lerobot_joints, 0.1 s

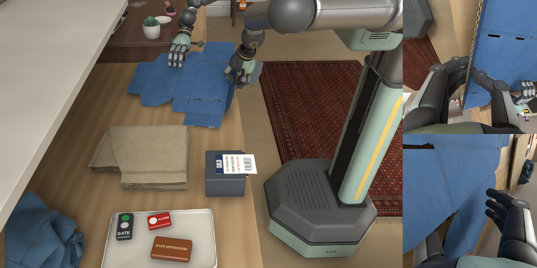R joints 74 39 -89 58 -46 33 40, 707 -177 59, 19 70 -68, 17 66 73, 62, tips 0 -41 145, 23 39 147, 0 39 147, -23 39 146. L joints 100 27 -115 119 -47 -12 -9, 476 5 92, 17 -37 -91, 98 -6 21, 0, tips 0 7 143, 23 -6 145, 0 -8 145, -23 -10 146. Torso joints 727. Base. Camera 601 1086 721, 0 -77 -64, -100 1 -1
{"right_j1.pos": 73.7, "right_j2.pos": 39.3, "right_j3.pos": -88.6, "right_j4.pos": 58.4, "right_j5.pos": -46.1, "right_j6.pos": 32.5, "right_j7.pos": 40.2, "right_grip.pos": 49, "right_thumb_x.pos": 0.0, "right_thumb_y.pos": -40.6, "right_thumb_z.pos": 144.7, "right_index_x.pos": 23.0, "right_index_y.pos": 38.7, "right_index_z.pos": 146.5, "right_middle_x.pos": 0.0, "right_middle_y.pos": 38.8, "right_middle_z.pos": 146.6, "right_ring_x.pos": -23.0, "right_ring_y.pos": 38.8, "right_ring_z.pos": 146.5, "left_j1.pos": 100.5, "left_j2.pos": 27.1, "left_j3.pos": -114.8, "left_j4.pos": 118.8, "left_j5.pos": -46.5, "left_j6.pos": -11.7, "left_j7.pos": -9.0, "left_grip.pos": 0, "left_thumb_x.pos": 0.0, "left_thumb_y.pos": 7.2, "left_thumb_z.pos": 142.8, "left_index_x.pos": 23.0, "left_index_y.pos": -6.1, "left_index_z.pos": 145.0, "left_middle_x.pos": 0.0, "left_middle_y.pos": -8.1, "left_middle_z.pos": 145.5, "left_ring_x.pos": -23.0, "left_ring_y.pos": -9.8, "left_ring_z.pos": 146.5, "t1.pos": 727.4, "forward.pos": 0.0, "left.pos": 0.0, "turn_left.pos": 0.0}

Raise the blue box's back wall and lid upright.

{"right_j1.pos": 73.6, "right_j2.pos": 39.2, "right_j3.pos": -88.5, "right_j4.pos": 58.5, "right_j5.pos": -46.1, "right_j6.pos": 32.4, "right_j7.pos": 40.4, "right_grip.pos": 49, "right_thumb_x.pos": 0.0, "right_thumb_y.pos": -40.6, "right_thumb_z.pos": 144.7, "right_index_x.pos": 23.0, "right_index_y.pos": 38.0, "right_index_z.pos": 146.5, "right_middle_x.pos": 0.0, "right_middle_y.pos": 38.1, "right_middle_z.pos": 146.6, "right_ring_x.pos": -23.0, "right_ring_y.pos": 38.0, "right_ring_z.pos": 146.4, "left_j1.pos": 100.4, "left_j2.pos": 27.3, "left_j3.pos": -114.8, "left_j4.pos": 118.8, "left_j5.pos": -46.3, "left_j6.pos": -11.6, "left_j7.pos": -9.3, "left_grip.pos": 0, "left_thumb_x.pos": 0.0, "left_thumb_y.pos": -6.9, "left_thumb_z.pos": 135.2, "left_index_x.pos": 23.0, "left_index_y.pos": 0.5, "left_index_z.pos": 142.3, "left_middle_x.pos": 0.0, "left_middle_y.pos": -0.2, "left_middle_z.pos": 142.4, "left_ring_x.pos": -23.0, "left_ring_y.pos": 2.4, "left_ring_z.pos": 140.8, "t1.pos": 727.4, "forward.pos": 0.0, "left.pos": 0.1, "turn_left.pos": 0.0}
